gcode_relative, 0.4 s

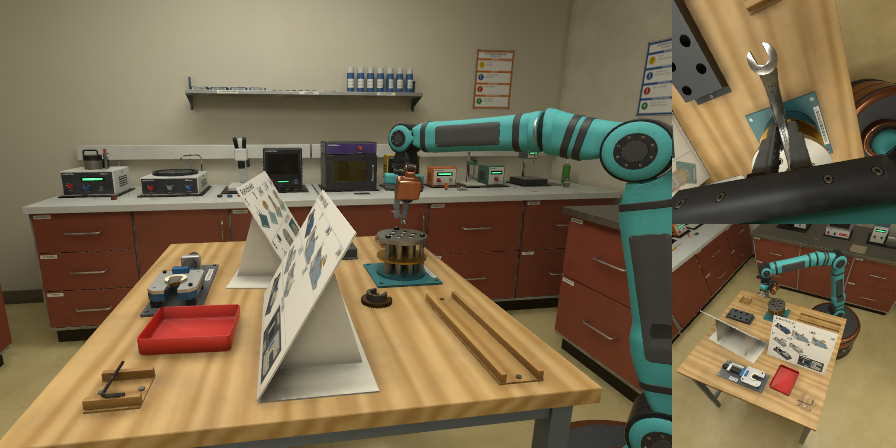R 487 -545 1008, 4 -1 -100, -99 14 -4, 12. Base. Camera 869 603 1262, -16 -96 -23, -99 16 0

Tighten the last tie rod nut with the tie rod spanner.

G91 G1 X11.3 Y-13.3 Z-11.4 A-0.2 B-0.2 C4.5 S0.1
